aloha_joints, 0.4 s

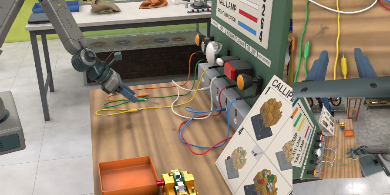R joints -24 33 -46 132 -37 -31 -132, 568 -138 65, 69 -18 -70, -24 -97 1, 45. Torso joints 466. Camera 128 -1277 639, 36 83 -43, 91 -41 -3
[-0.422, 0.580, -0.811, 2.303, -0.653, -0.532, -2.309, 0.41, 0.466]

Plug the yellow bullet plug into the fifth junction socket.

[-0.418, 0.576, -0.815, 2.324, -0.661, -0.547, -2.319, 0.41, 0.466]
